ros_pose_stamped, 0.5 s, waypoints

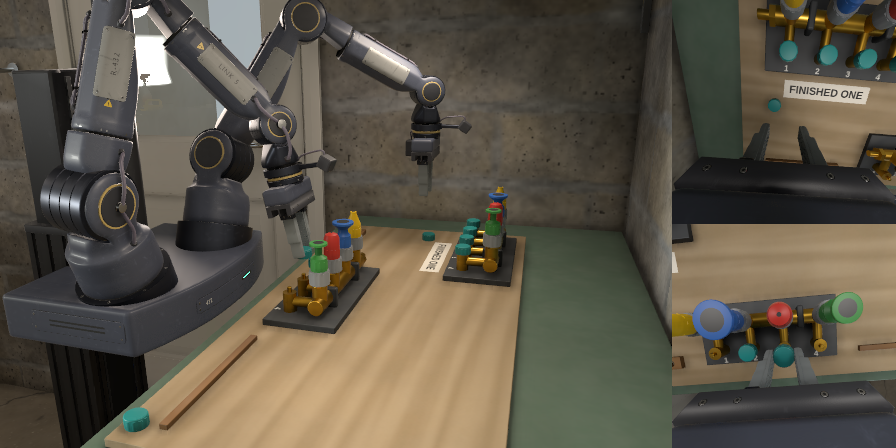R 317 20 116, 20 0 -98, 1 -100 0, 28. L 461 430 144, 0 0 -100, 1 -100 0, 40. Base. Camera 715 -909 447, -32 91 -27, 94 33 -3
right_pose: {position: {x: 0.3173, y: 0.0200, z: 0.1161}, orientation: {x: -0.995, y: -0.005, z: -0.101, w: 0.000}}
right_gripper: {position: 0.0284}
left_pose: {position: {x: 0.4611, y: 0.4300, z: 0.1440}, orientation: {x: 1.000, y: 0.005, z: -0.001, w: 0.000}}
left_gripper: {position: 0.0402}
base: {forward: 0.0000, left: 0.0000, turn_left: 0.000}

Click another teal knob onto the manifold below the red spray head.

right_pose: {position: {x: 0.3166, y: 0.0205, z: 0.0941}, orientation: {x: -0.995, y: -0.006, z: -0.102, w: -0.001}}
right_gripper: {position: 0.0007}
left_pose: {position: {x: 0.4604, y: 0.4295, z: 0.1445}, orientation: {x: 1.000, y: 0.006, z: 0.001, w: -0.001}}
base: {forward: 0.0003, left: 0.0006, turn_left: -0.001}
